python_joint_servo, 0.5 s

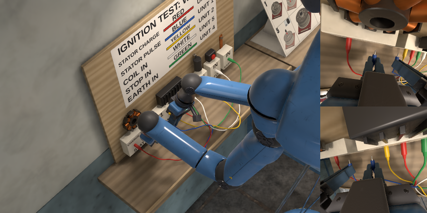R joints -31 26 74 6 -78 33, 585 108 953, 28 28 -92, 0 -96 -29, 11. L joints 6 16 91 18 -92 -1, 587 197 953, 27 -29 -92, -1 -95 30, 11. Torso joints 780. Base. Camera -299 869 2397, 51 -41 -75, -73 -67 -12
right.servo_j([-0.533, 0.461, 1.298, 0.104, -1.365, 0.576])
right.gripper.move(0.011)
left.servo_j([0.102, 0.272, 1.584, 0.321, -1.602, -0.014])
left.gripper.move(0.011)
torso.move(0.780)
base.move(0.000, 0.000, 0.000)

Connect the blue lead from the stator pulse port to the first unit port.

right.servo_j([-0.522, 0.479, 1.242, 0.108, -1.325, 0.562])
right.gripper.move(0.000)
left.servo_j([0.100, 0.288, 1.533, 0.320, -1.562, -0.023])
left.gripper.move(0.000)
